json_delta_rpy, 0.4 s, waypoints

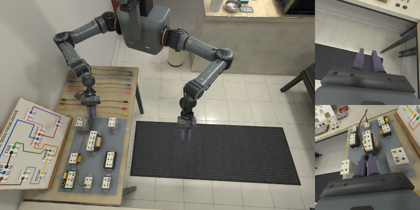R 686 -40 146, 75 35 -57, 33 -93 -14, 10. L 596 505 125, 63 25 -74, 37 -93 1, 23. Base. Camera 854 445 986, -41 -17 -90, -37 93 -1

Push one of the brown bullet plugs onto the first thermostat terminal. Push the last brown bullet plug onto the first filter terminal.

{"right": {"position": {"x": -4.8, "y": -56.7, "z": 0.2}, "rotation": {"roll": 0.0, "pitch": 0.0, "yaw": -4.4}, "grip": 0.00}, "left": {"position": {"x": 0.1, "y": -0.2, "z": -0.1}, "rotation": {"roll": 0.3, "pitch": -0.2, "yaw": -0.1}}, "base": {"forward": -0.9, "left": 1.0, "turn_left": 4.3}}
